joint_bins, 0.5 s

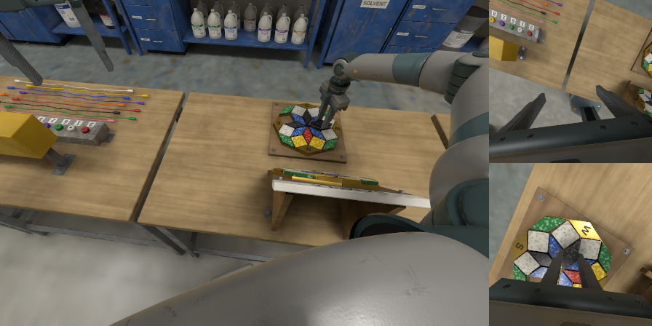R joints 76 61 -102 74 -90 64 108, 610 -558 68, 1 0 -100, -100 8 -1, 36. L joints 112 33 -95 92 -71 97 -120, 621 173 470, 0 0 -100, 0 -100 0, 128. Torso joints 863. Base. Head -20 57. Camera 123 -26 734, 51 -19 -84, -34 -94 0

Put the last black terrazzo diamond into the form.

122 125 128 121 129 123 127 1 128 128 128 128 128 128 128 255 128 128 128 128 128 128
